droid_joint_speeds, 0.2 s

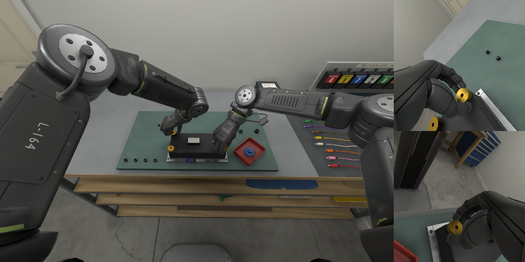R joints 91 37 -107 90 130 -71 -91, 455 -102 90, 0 0 -100, -67 74 0, 24, tips 13 20 105, 19 57 106, 5 57 106, -8 33 56, -18 33 50. L joints 112 0 -138 83 104 -81 152, 533 97 90, 0 0 -100, -13 -99 0, 24, tips 12 -21 105, 20 -57 105, 5 -58 105, -8 -34 55, -18 -33 50. Torso joints 740. Base. Head 0 49. Camera 134 -1 557, 66 0 -75, 0 -100 0

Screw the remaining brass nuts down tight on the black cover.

[0.00, 0.07, -0.01, 0.05, 0.00, 0.12, 0.15, 0.80, 0.001, -0.001, 0.001, 0.000, -0.024, 0.000, 0.000, -0.025, 0.000, 0.000, 0.000, 0.000, 0.000, 0.000, 0.000, 0.08, -0.04, -0.09, 0.10, -0.03, 0.16, -0.10, 0.81, 0.001, -0.017, 0.000, 0.000, 0.017, 0.000, 0.000, 0.020, 0.000, 0.000, 0.000, 0.000, 0.000, 0.000, 0.000, 0.002, 0.000, 0.000, 0.00, 0.00, 0.00]
